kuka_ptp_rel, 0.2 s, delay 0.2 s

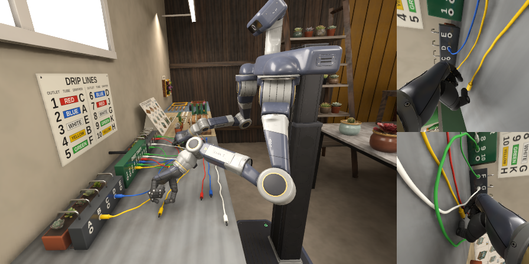R joints 91 36 -111 104 -8 -46 1, 501 -312 3, 37 -54 -75, 88 46 10, 9, tips 17 30 107, 18 64 108, 7 43 74, -10 40 66, -21 39 59. L joints 69 39 -100 105 -12 -78 19, 488 306 27, 10 65 -75, -99 15 0, 9, tips 17 -30 107, 18 -64 108, 6 -44 74, -10 -40 66, -21 -39 60. Torso joints 561. Base. Camera 331 846 458, 3 -95 -30, -100 -2 -4

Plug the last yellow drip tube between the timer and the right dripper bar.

R: PTP_REL {A1 -0.20, A2 1.27, A3 0.07, A4 0.45, A5 1.40, A6 -1.39, A7 -0.89}
R: GRIP(8.9)
L: GRIP(9.3)
